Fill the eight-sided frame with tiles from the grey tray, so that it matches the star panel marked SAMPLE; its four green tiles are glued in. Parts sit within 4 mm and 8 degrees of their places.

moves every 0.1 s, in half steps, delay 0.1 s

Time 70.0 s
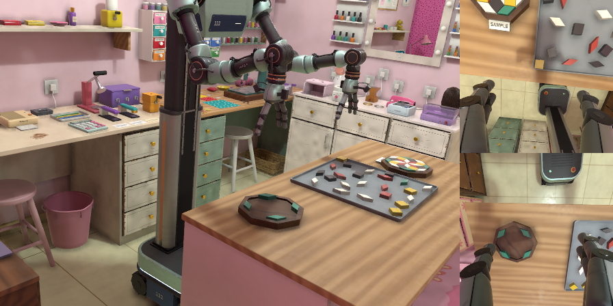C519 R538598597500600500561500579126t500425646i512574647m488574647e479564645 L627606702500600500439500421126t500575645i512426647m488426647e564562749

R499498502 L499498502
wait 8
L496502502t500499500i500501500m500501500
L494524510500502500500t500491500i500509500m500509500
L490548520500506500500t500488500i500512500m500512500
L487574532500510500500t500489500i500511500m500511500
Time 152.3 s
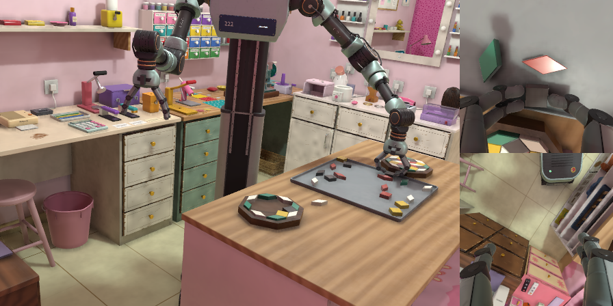C519 R433598613500600500599500488126t500425646i512574647m488574647e444564688 L670655661500600500413500550031t500525629i512476630m488476630e639549717

Lt500499500i500505500m500505500
Lt500498500i500505500m500505500
Lt500501500i500501500m500501500
Lt500497499i500502499m500502499
Lt500494497i500504498m500504498
Lt500493496i500505497m500505497
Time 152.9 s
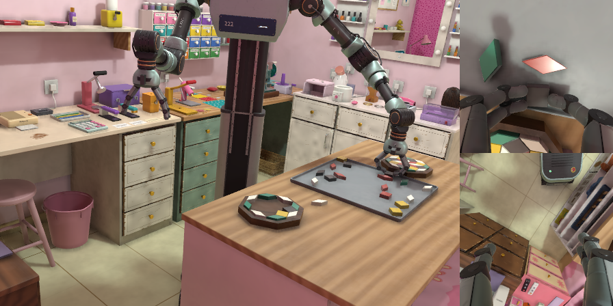C519 R433598613500600500599500488126t500425646i512574647m488574647e444564688 L670655661500600500413500550027t500524629i512480630m488480631e639549718

Lt500491496i500507497m500507497
hold
L499496502
L499494502
L499476502
L500446500
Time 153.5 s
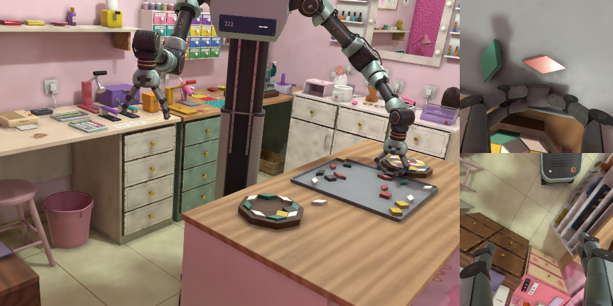C519 R433598613500600500599500488126t500425646i512574647m488574647e444564688 L670654661500600500413500549027t500524630i512480630m488480631e639548718

L488436478500492500500
L470448439500478500500
L461470415500472500500
L463486416500472500500
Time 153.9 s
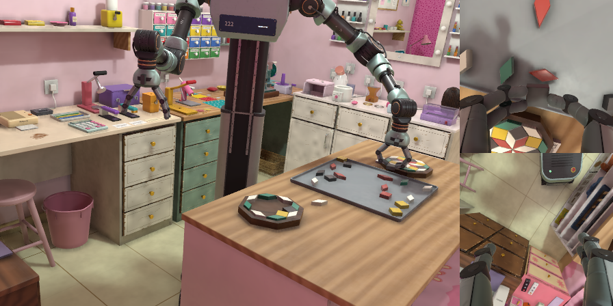C519 R433598614500600500599500488126t500425646i512574647m488574647e444564688 L666643652500600500409500541026t500524630i512480630m488480631e644542718

L473496441500480500500
L486498473
L496496500
hold
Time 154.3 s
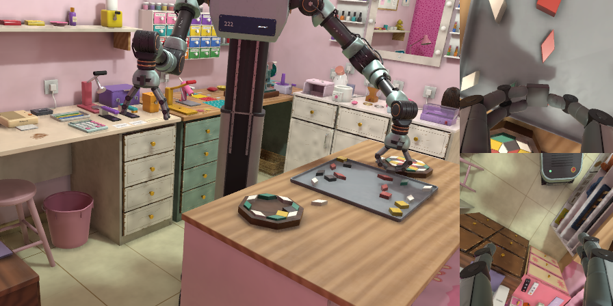C519 R433598613500600500599500488126t500425646i512574647m488574647e444564688 L662643641500600500405500530026t500524630i512480630m488480631e638549710

L500496504
hold
hold
B501500494
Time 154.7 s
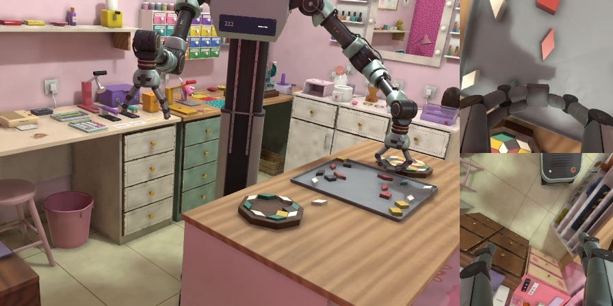C519 R433598613500600500599500488126t500425646i512574647m488574647e444564688 L662643642500600500405500530026t500524630i512480630m488480631e638549710

B504500484
B507500472
B509500462
B511499451
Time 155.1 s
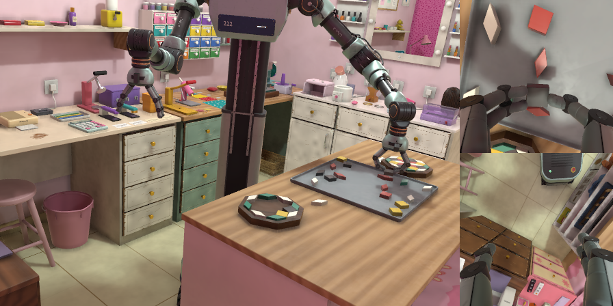C519 R426598617500600500598500482126t500425646i512574647m488574647e441564690 L656643632500600500407500536026t500524630i512480630m488480631e637549703

B514499442
B516499434
B517499429
B517498424
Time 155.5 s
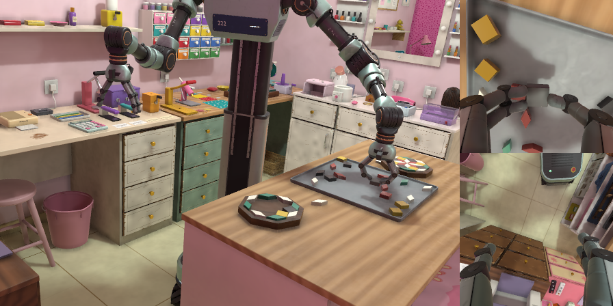C519 R404598629500600500594500466126t500425646i512574647m488574647e433564698 L633643604500600500414500551026t500524630i512480630m488480631e627549679

B518498419
B519499419
B518499422
B517498424
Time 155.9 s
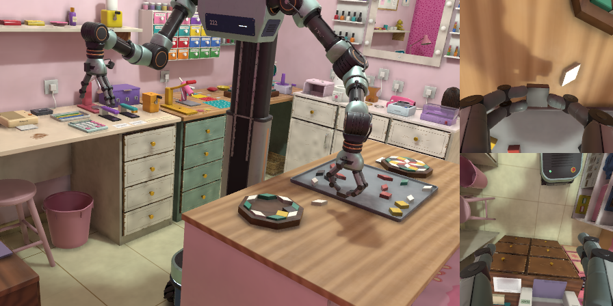C519 R379598652500600500583500445126t500425646i512574647m488574647e423564712 L596643574500600500429500570026t500524630i512480630m488480631e608549648

B517498426
B516499434
B514500441
B511500451
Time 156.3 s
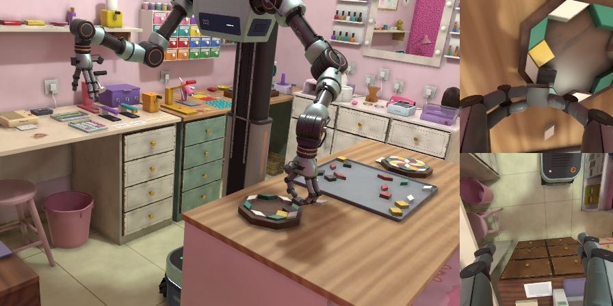C519 R361598676500600500570500428126t500425646i512574647m488574647e417564727 L557643555500600500445500583026t500524630i512480630m488480631e584549624

B509500460
B506499472
B504499483
hold
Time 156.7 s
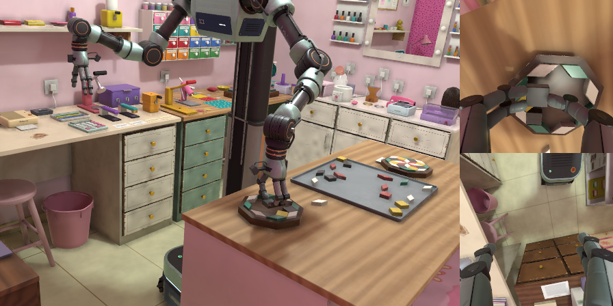C519 R355598690500600500562500421126t500425646i512574647m488574647e415564735 L537643548500600500454500589026t500524630i512480630m488480631e569549613

hold
hold
hold
hold
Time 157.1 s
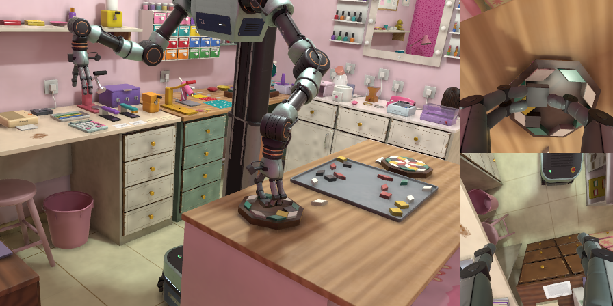C519 R355598691500600500561500421126t500425646i512574647m488574647e415564736 L536643548500600500455500589026t500524630i512480630m488480631e567549613

hold
hold
hold
hold
